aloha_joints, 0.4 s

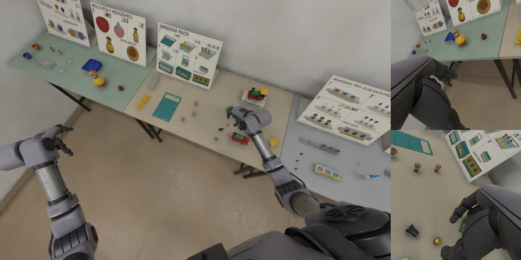R joints -1 19 95 27 -56 -4, 480 -355 82, 0 9 -100, 100 9 1, 25, tips 15 18 125, 23 72 126, 5 44 74, -11 40 66, -27 38 59. L joints 24 24 90 24 -77 0, 592 425 250, 0 0 -100, -100 0 0, 96, tips 15 12 123, 26 -105 124, 5 -106 125, -16 -106 122, -40 -102 103. Torso joints 595. Base. Camera 212 -20 882, 34 -13 -93, -36 -93 0
[0.418, 0.426, 1.577, 0.425, -1.349, 0.003, 1.00, 0.015, 0.012, 0.123, 0.026, -0.105, 0.124, 0.005, -0.106, 0.125, -0.016, -0.106, 0.122, -0.040, -0.102, 0.103, -0.021, 0.332, 1.660, 0.466, -0.982, -0.071, 0.26, 0.015, 0.018, 0.125, 0.023, 0.072, 0.126, 0.005, 0.044, 0.074, -0.011, 0.040, 0.066, -0.027, 0.038, 0.059, 0.595, 0.000, 0.000, 0.000]

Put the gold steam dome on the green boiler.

[0.419, 0.426, 1.577, 0.426, -1.349, 0.002, 1.00, 0.015, 0.012, 0.123, 0.026, -0.105, 0.124, 0.005, -0.106, 0.125, -0.016, -0.106, 0.122, -0.040, -0.102, 0.103, 0.012, 0.229, 1.543, 0.256, -0.896, -0.030, 0.11, 0.015, 0.023, 0.124, 0.022, 0.069, 0.125, 0.005, 0.043, 0.074, -0.011, 0.041, 0.066, -0.027, 0.038, 0.060, 0.595, 0.000, 0.000, 0.000]
